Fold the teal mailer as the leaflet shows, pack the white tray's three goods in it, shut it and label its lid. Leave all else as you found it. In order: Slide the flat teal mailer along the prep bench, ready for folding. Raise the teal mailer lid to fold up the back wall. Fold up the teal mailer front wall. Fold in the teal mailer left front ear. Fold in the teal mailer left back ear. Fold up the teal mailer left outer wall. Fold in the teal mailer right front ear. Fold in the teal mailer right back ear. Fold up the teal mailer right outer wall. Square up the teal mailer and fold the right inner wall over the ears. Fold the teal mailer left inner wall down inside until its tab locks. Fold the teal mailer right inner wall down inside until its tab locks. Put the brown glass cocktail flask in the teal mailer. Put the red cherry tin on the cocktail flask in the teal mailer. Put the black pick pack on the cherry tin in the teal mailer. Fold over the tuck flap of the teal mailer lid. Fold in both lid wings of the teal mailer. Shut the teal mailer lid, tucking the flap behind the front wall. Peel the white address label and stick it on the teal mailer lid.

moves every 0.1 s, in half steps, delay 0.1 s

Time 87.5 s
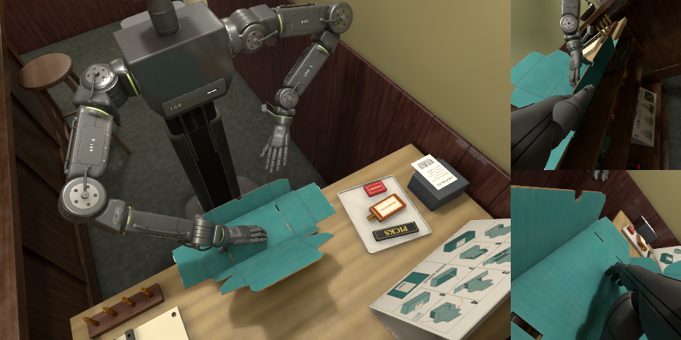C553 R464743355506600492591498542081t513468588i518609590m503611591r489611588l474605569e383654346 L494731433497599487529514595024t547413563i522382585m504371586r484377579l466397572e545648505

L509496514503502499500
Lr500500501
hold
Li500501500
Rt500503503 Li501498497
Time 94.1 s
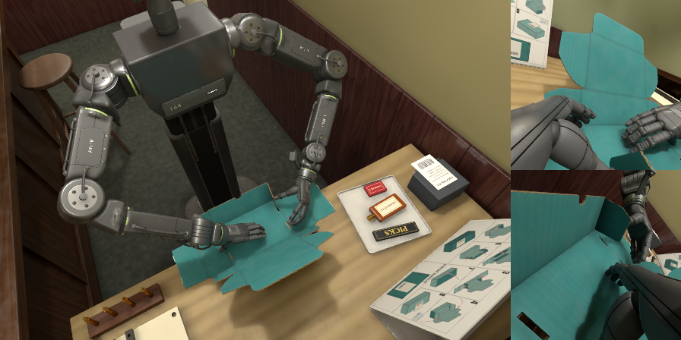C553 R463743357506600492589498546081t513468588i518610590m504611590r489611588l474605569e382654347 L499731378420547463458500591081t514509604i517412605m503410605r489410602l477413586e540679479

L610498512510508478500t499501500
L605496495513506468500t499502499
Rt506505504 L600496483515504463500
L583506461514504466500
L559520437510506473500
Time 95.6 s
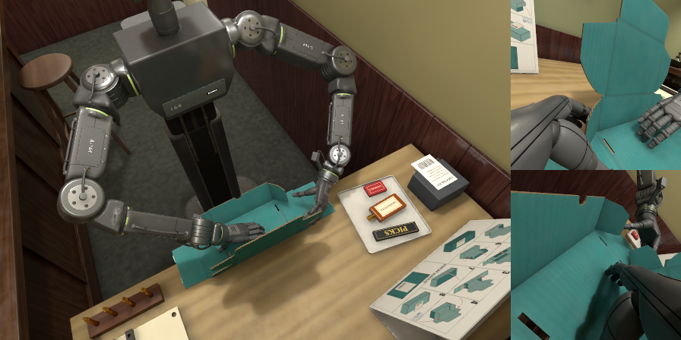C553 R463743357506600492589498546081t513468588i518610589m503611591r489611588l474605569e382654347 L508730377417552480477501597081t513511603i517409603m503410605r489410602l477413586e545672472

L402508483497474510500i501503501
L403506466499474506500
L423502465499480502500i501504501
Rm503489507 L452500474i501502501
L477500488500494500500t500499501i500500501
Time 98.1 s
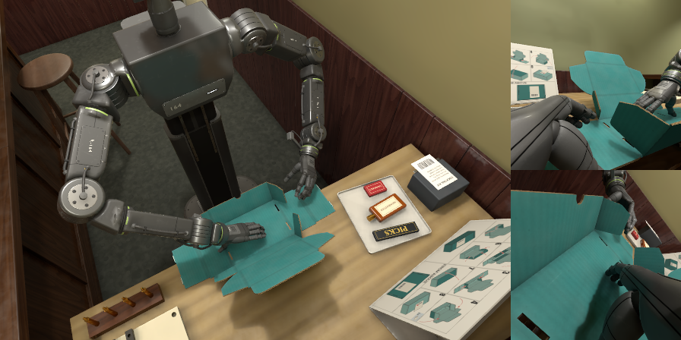C553 R463743357506600492589498546081t513469589i517610589m503611590r489611588l474605569e382654346 L505734400440560447465541585081t512511603i517412605m503411605r489410603l477413586e526684507

Rm503488507 L484524568470486463500
L482526567471486461500
Rt506505504 L482530563468488462500e360530536
L483536557468488462500e364532515
L485552540467488464500
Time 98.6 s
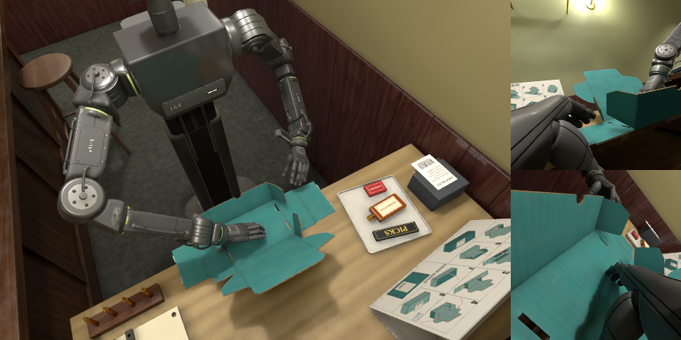C553 R463743357506600492589498546081t513469589i517610589m503611591r489611588l474605569e382654347 L502739412461559429472565570081t512511603i517412605m503411605r489410603l477413586e500691519

L488572518466488466500
L490590497463488467500
L493598480465490468500
L500582459470492475500
L513554439482496483500
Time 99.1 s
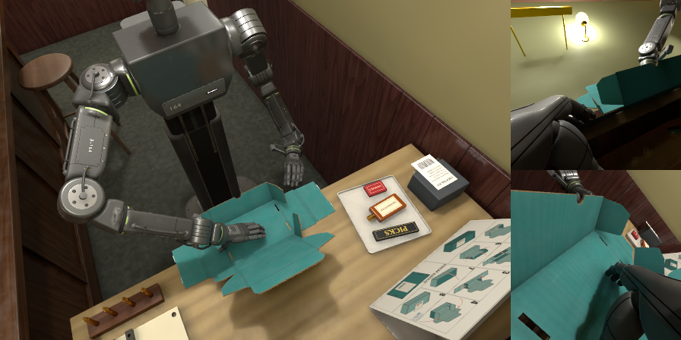C553 R463743357506600492589498546081t513469589i517610589m503611591r489611588l474605569e382654347 L501753414480547414485585550081t512511603i517412605m503411605r489410603l477413586e481702510

L521520432
L525490436
L519460456501502498500
Rt506505504 L509440475505506498500
L496424486508512498500
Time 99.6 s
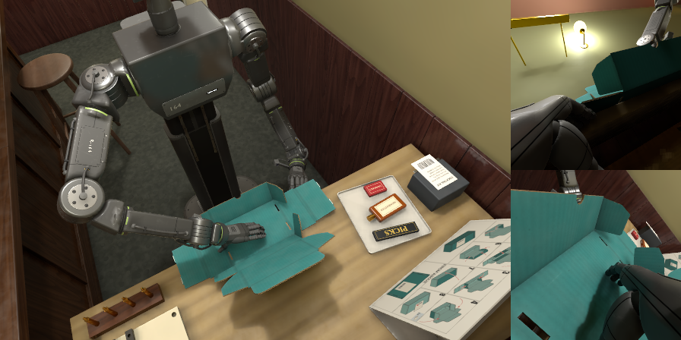C553 R463743357506600492589498546081t513469589i517610589m503611591r489611588l474605569e382654347 L505754403483543411489589545081t512511603i517412605m503411605r489410603l477413586e483708496

L485420490513518498500m500499500
L478424486518526496500
L473432483522534496500
L469444481526538494500
L469454481527540492500i501495499e611460510
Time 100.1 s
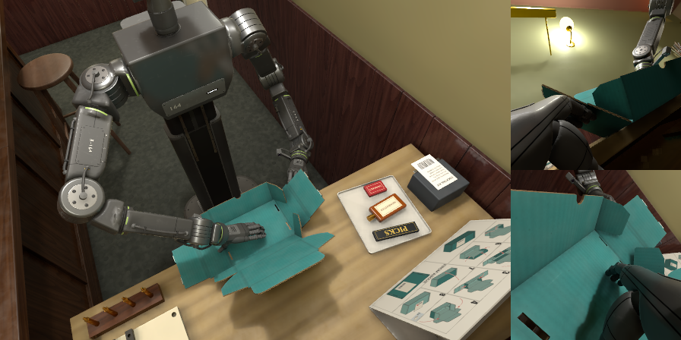C553 R463743357506600492589498546081t513469589i517610589m503611591r489611588l474605569e382654347 L502741400471553420499583556081t512511603i516415605m503410605r489410603l477413586e491702506

L470464479526542489500i502494498
L472470480526542489500
L473478479527540487500i503494498
Rm503487507 L475482480528538486500i503495498
L483488486522530489500
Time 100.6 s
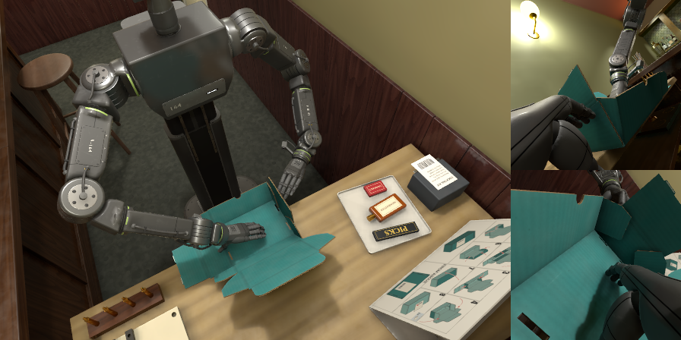C553 R463743357506600492589498546081t513468588i517610589m503611591r489611588l474605569e382655347 L496735397456569442521571567081t512511603i517411604m503410605r489410603l477413586e514694505

hold
Rm503488507
L494498499
L494500499501502498500
Li504496499
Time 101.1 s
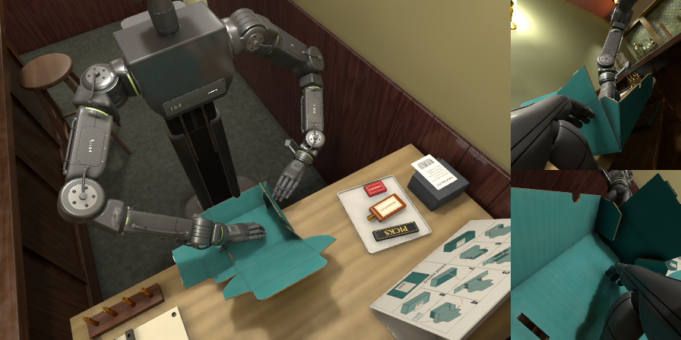C553 R463743357506600492589498546081t513468588i517610589m504611591r489611588l474605569e382655347 L495734396454574452531565570081t512511603i517411604m503410605r489410603l477413586e525689500

Rt505506505
hold
hold
Li503498499
L497498501499502497500
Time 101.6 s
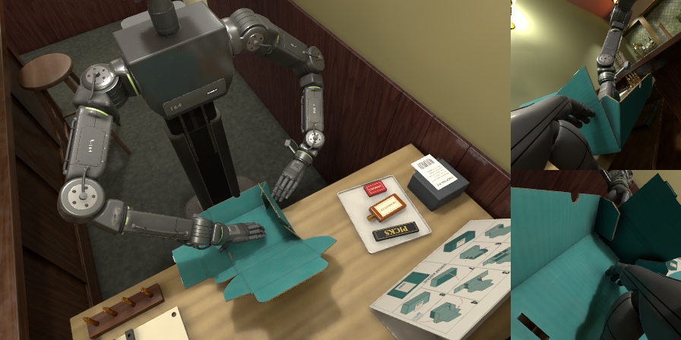C553 R463743357506600492589498546081t513468588i517610589m504611591r489611588l474605569e382655347 L494734396454575452531564570081t512511603i518409604m503410605r489410603l477413586e525689500

L520490518506508489500i503499499
Rm502488507 L547482539515514481500i503500500
L567482566519514474500i502502501
L568484589519510474500i500504501
L543486610517506477500i499505501
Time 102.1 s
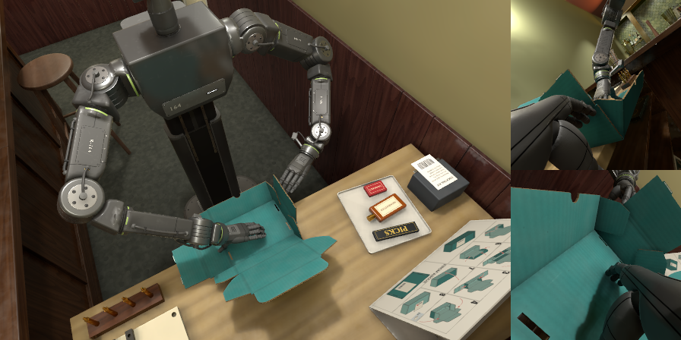C553 R463743357506600492589498546081t513468588i517610589m504611591r489611588l474605569e382654347 L501732403459582460541556572081t512511603i520410604m503410605r489410603l477413586e532681501

R494516503 L512480618514506483500i499503501e525390568
R492496502 L473456579515510481500i498500501
R490472501500502504500e499468493 L445430527516518475500i498498500
R484444491507506504500e477456492 L430410483518524471500
R476418478515514501500t501502502m502493504 L427400463516524470500e545454442
